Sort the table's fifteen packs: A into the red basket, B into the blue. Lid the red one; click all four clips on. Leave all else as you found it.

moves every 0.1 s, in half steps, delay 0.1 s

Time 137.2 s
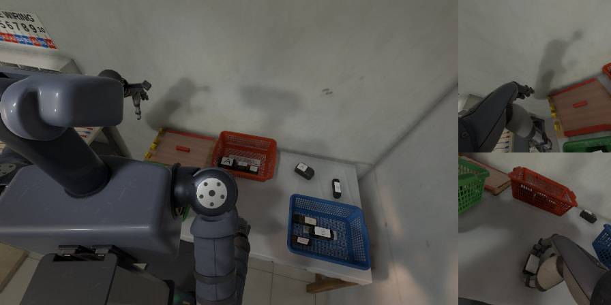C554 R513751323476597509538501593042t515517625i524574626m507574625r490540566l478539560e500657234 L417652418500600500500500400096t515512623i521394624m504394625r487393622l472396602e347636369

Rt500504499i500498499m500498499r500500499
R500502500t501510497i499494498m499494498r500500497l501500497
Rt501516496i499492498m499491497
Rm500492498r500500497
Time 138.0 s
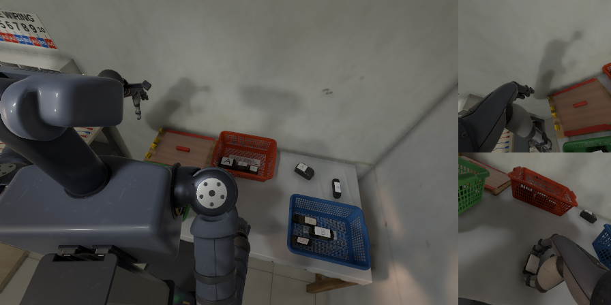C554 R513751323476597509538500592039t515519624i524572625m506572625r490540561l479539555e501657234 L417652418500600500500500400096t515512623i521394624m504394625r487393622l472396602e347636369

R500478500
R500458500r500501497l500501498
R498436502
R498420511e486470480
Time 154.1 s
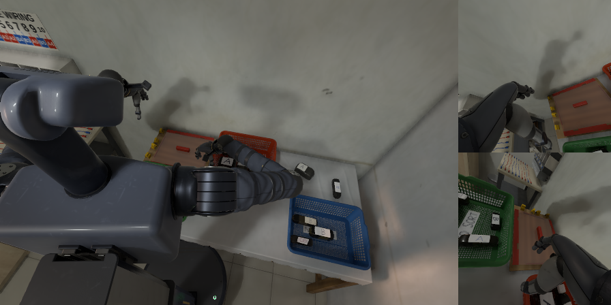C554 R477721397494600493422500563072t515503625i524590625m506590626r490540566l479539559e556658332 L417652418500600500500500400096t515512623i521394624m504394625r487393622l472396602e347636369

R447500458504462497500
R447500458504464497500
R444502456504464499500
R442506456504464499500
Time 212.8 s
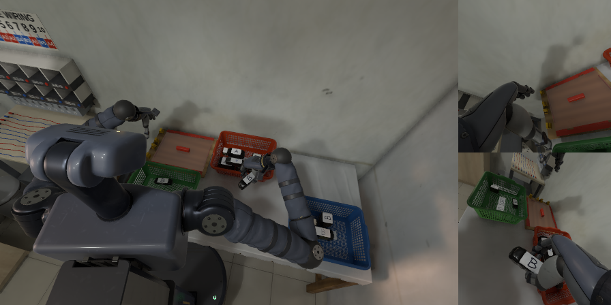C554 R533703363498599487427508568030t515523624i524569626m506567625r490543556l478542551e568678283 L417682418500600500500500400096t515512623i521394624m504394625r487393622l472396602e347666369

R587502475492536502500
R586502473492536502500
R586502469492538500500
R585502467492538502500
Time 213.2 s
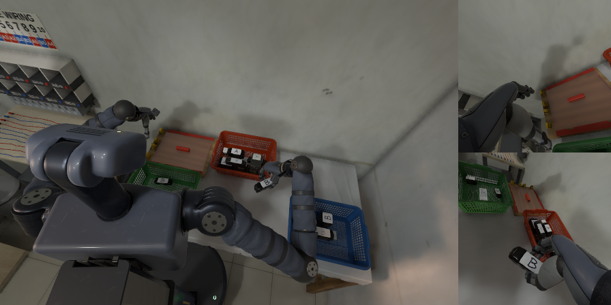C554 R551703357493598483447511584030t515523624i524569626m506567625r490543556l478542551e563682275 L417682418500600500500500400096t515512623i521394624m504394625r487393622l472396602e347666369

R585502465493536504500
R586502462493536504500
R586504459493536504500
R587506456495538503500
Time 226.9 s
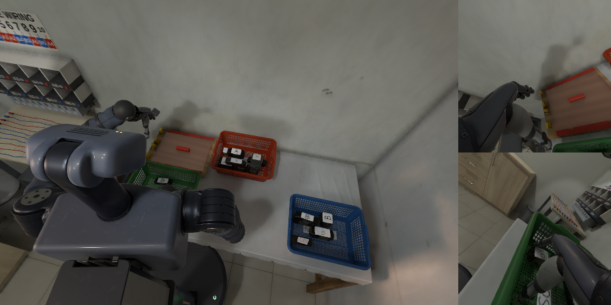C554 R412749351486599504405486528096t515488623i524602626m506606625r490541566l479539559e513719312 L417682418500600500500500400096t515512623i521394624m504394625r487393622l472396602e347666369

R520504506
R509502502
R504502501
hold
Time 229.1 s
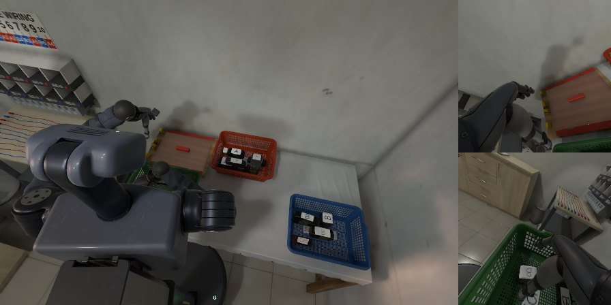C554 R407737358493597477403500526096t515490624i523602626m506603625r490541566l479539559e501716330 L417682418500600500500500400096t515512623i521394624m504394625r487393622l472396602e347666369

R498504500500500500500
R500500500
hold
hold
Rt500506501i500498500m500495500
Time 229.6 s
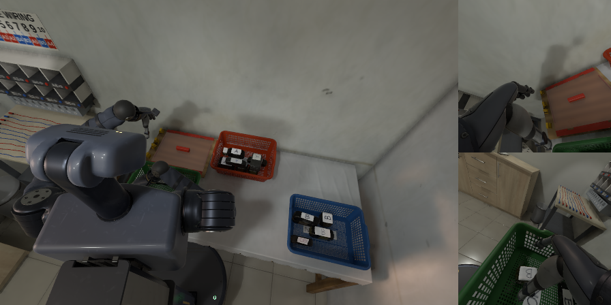C554 R407738358494597475403500526096t515490624i523602626m506603625r490541566l479539559e500716330 L417682418500600500500500400096t515512623i521394624m504394625r487393622l472396602e347666369

R502502500500498500500
R506508501500486500500m500495500
R511512502500472500500m500495500
R511516504500466500500i501503498m500495500
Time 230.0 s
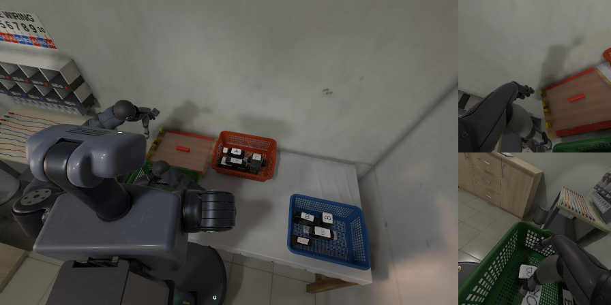C554 R408739358495597475402500519086t515496625i523596627m506598625r490541566l479539559e500716331 L417682418500600500500500400096t515512623i521394624m504394625r487393622l472396602e347666369

R509520502500466500500t500497499i501506498m500495500
R508532498500478500500t500494499i501508498m500495500
R505540497m500495500
R504536497i500506498m500495500
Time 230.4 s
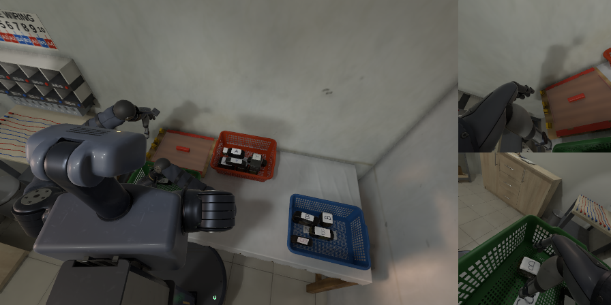C554 R410745359501597475400500500088t515492624i524600626m506591625r490541566l479539559e501714336 L417682418500600500500500400096t515512623i521394624m504394625r487393622l472396602e347666369

R502526498m500495500
Rm500495500
R500504500m500495500
Rm500495500
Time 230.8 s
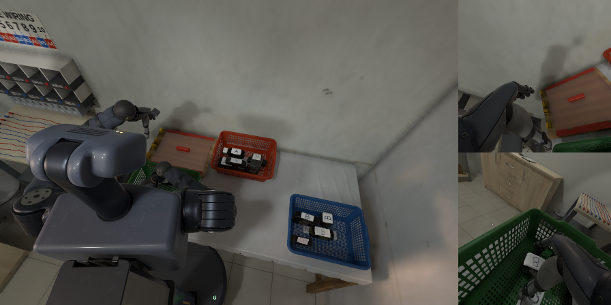C554 R410750358500597475400500500086t515491624i523600626m506585625r490541566l479539559e502715334 L417682418500600500500500400096t515512623i521394624m504394625r487393622l472396602e347666369

Rm500495500
Rm500495500
Rm500495500
Rm500495500
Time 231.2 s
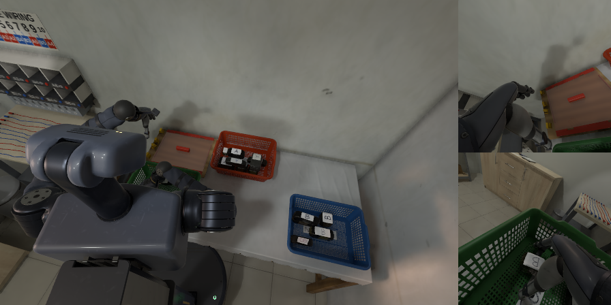C554 R410750358500597475400500500083t515491624i523600626m506579625r490541566l479539559e502715334 L417682418500600500500500400096t515512623i521394624m504394625r487393622l472396602e347666369

Rm500495500
Rm500495500
Rm500495500
Rm500495500
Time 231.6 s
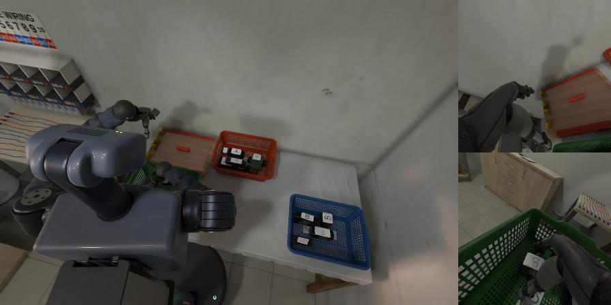C554 R410750358500597475400500500080t515491624i523600626m506573625r490541566l479539559e502715334 L417682418500600500500500400096t515512623i521394624m504394625r487393622l472396602e347666369

Rm500495500
Rm500495500
Rm500495500
Rm500495500
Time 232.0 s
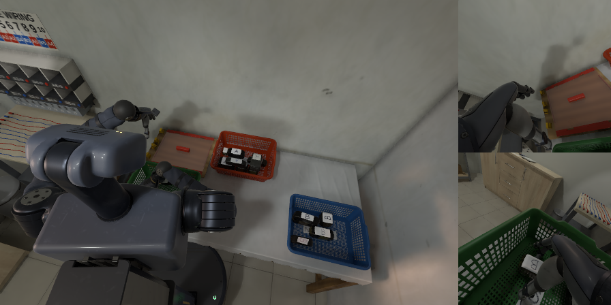C554 R410750358500597475400500500077t515491624i523600626m506567625r490541566l479539559e502715334 L417682418500600500500500400096t515512623i521394624m504394625r487393622l472396602e347666369

Rm500495500
Rm500495500
Rm500495500
Rm500495500
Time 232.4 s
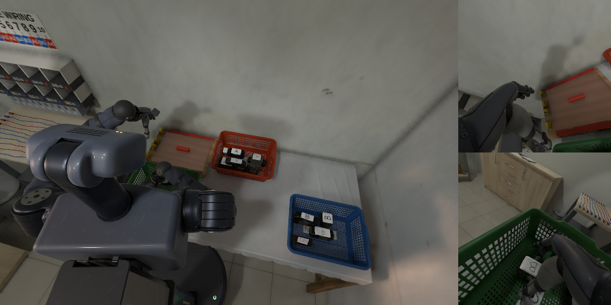C554 R410750358500597475400500500074t515491624i523600626m506561625r490541566l479539559e502715334 L417682418500600500500500400096t515512623i521394624m504394625r487393622l472396602e347666369

Rm500495500
Rm500495500
Rm500494500
Rt500503501i500503499m500499499
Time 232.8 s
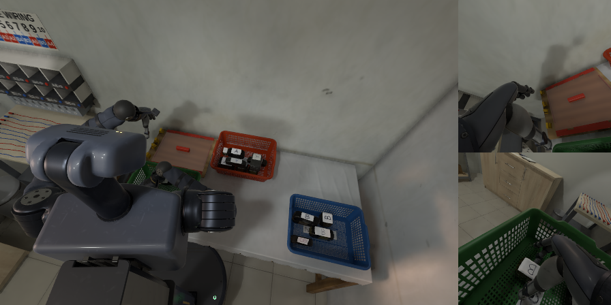C554 R410750358500597475400500500071t515491624i523600626m506554626r490541566l479539559e502715334 L417682418500600500500500400096t515512623i521394624m504394625r487393622l472396602e347666369

Rt500510502i500499500m500498498r500500498l500500499
Rt500505500i500499499m500498500r500499500l500499500
Ri501500499
Rt500503499i501499499m500508501r500500501l500500501
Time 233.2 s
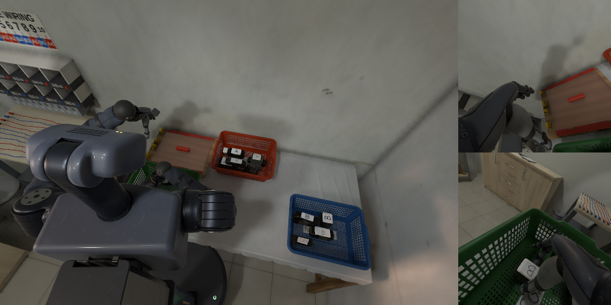C554 R410750358500597475400500500060t515499625i523596627m506552625r490540566l479539559e502715334 L417682418500600500500500400096t515512623i521394624m504394625r487393622l472396602e347666369

Rt500510500i501497498
Rt500511500
Rt500511500i500502498
Rt500511500i500513499
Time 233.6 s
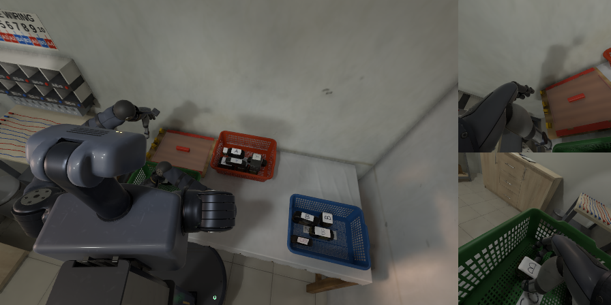C554 R410750358500597475400500500053t515508625i524592626m506560625r490540566l479539560e502715334 L417682418500600500500500400096t515512623i521394624m504394625r487393622l472396602e347666369

Rt500512500
Rt500503499i500495500m500495498r500500499l500500499
Rt500507499i499486501m500490496r500500497l500500497
Rt500512498i499484501m499487494l501500497
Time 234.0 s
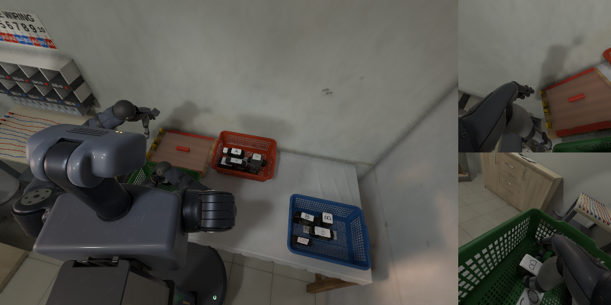C554 R410750358500597475400500500051t515513625i524597626m506561626r490540566l478539559e502715334 L417682418500600500500500400096t515512623i521394624m504394625r487393622l472396602e347666369

Rt501515498m499490495r500500497
Rt500517498i500494500m499488496r500500497l501501497
Rt500517498i500496500m500487496r500500497
Rt499517498i500496500m499486495r500500497
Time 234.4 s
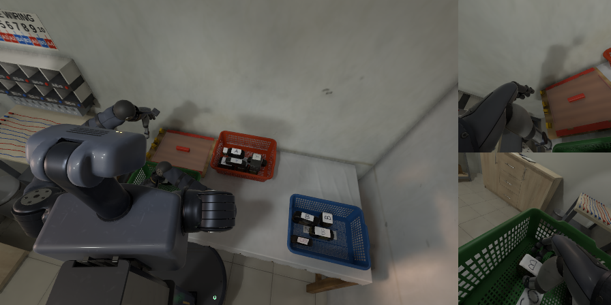C554 R410750358500597475400500500043t516514624i523584626m506560626r490540562l479540555e502715334 L417682418500600500500500400096t515512623i521394624m504394625r487393622l472396602e347666369

Rm499484494r500500497l500500498
hold
R502498500r500501497l500500498
R502480500
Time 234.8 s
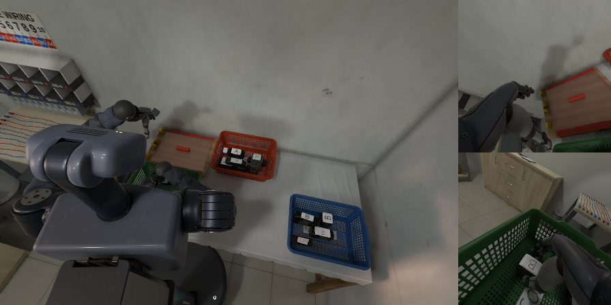C554 R410750358500597475400500500041t516514625i523581626m507560627r490540559l479540553e502715334 L417682418500600500500500400096t515512623i521394624m504394625r487393622l472396602e347666369

R500458500
R498434500t498517497m498484492r499501499l500501499
R500416500
R511404502e493486526
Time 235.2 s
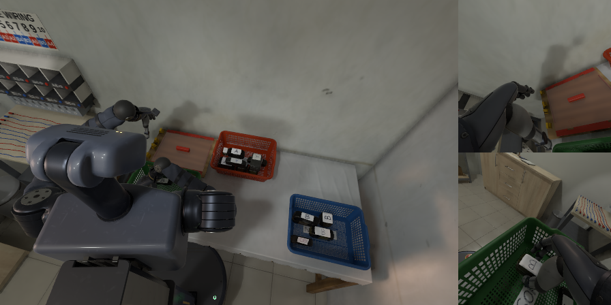C554 R410739358500597475400500500041t516514624i523581626m506560627r490542557l479541552e501714336 L417682418500600500500500400096t515512623i521394624m504394625r487393622l472396602e347666369

R527402503r500501499l500501499e504484530
R556418507498508500500e547478533
R586442511498518500500e583480516
R605466514498524500500
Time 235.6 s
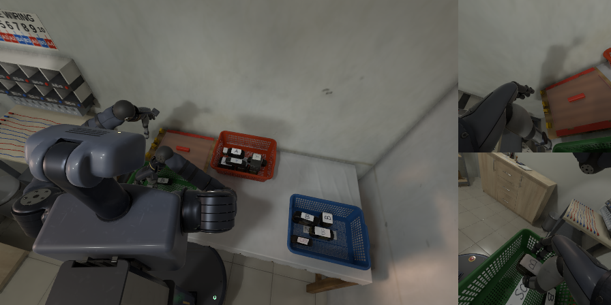C554 R418720359499597475400500504041t516514624i523581626m505560627r490542556l478542551e505710343 L416682418500600500500500400096t515512623i521394624m504394625r487393622l472396602e347666369

R611486513500526498500
R611496515500526498500t497516498r500501500
R611500515500528498500
R613500514498530500500
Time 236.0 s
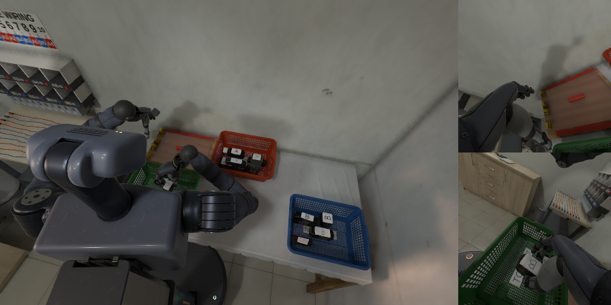C554 R442717363494597476403500524041t516514624i523581626m505560627r490543556l478542551e526708336 L417682418500600500500500400096t515512623i521394624m504394625r487393622l472396602e347666369

R613500512498530500500e593472426
R614500510500530498500e588466421
R613502506500532498500
R612502500500532498500
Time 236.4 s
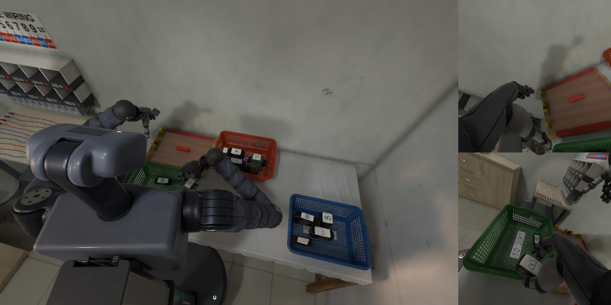C554 R466717365488597477411500546041t516514624i523581626m505560627r490543556l478542551e547702321 L417682418500600500500500400096t515512623i521394624m504394625r487393622l472396602e347666369

R611500496500532500500t497517498m500484492
R610500490500534500500e558436393
R611500484500534498500e536446385
R607502477500534498500e517454382
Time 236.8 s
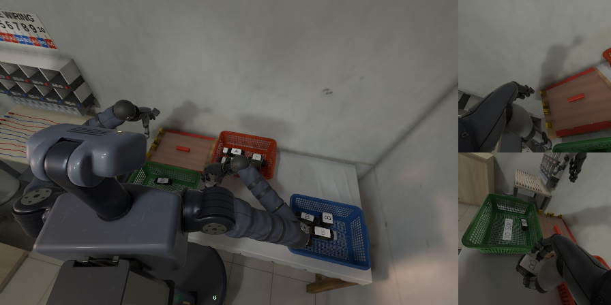C554 R490717364482597481425500566041t515514625i523581626m505560627r490543556l478542551e564688300 L417682418500600500500500400096t515512623i521394624m504394625r487393622l472396602e347666369

R605502473500534498500e495470383
R604502469500534500500e469488384
R607500464500534498500e453496389
R608502458498536498500
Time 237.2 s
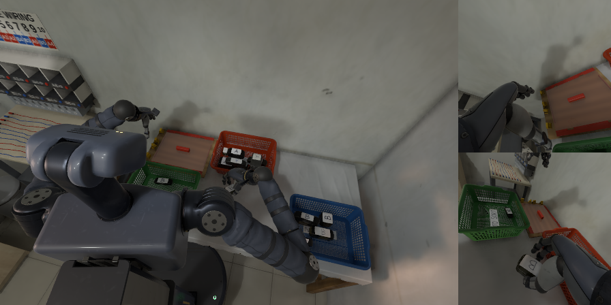C554 R513717358478597486444499583041t515514625i523581626m505560627r490543556l478542551e563681274 L417682418500600500500500400096t515512623i521394624m504394625r487393622l472396602e347666369

R605502453498536498500
R602502447498534498500e424526425
R599502444498534498500t497517497m501483491e415540441
R596504440500534500500e418538457
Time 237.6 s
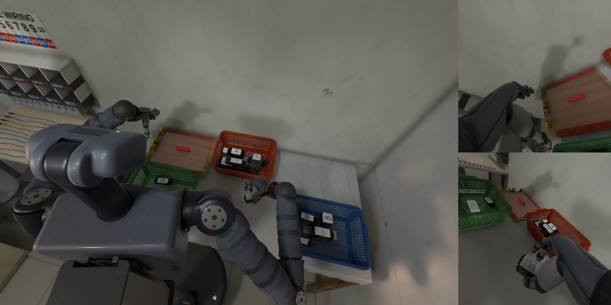C554 R535717348476597492467500595041t515514625i523581626m505560627r490543556l478542551e550682254 L417682418500600500500500400096t515512623i521394624m504394625r487393622l472396602e347666369

R596504438498532500500m500484492e433530469
R593504437498530500500e450516475
R593504437498530500500t501519498m497485493e460514483
R593504435498530500500e465520497
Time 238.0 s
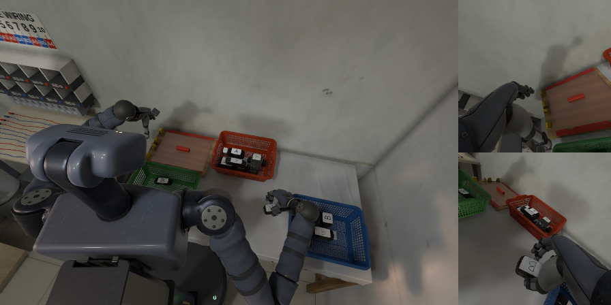C554 R556717335475597498490500600042t512512624i523581626m509559627r490543556l478542551e535688247 L417682418500600500500500400096t515512623i521394624m504394625r487393622l472396602e347666369

R591504435498528500500e479512498
R591508437498528500500
R591516437498526500500t502519498m497484492
R582536443500522500500
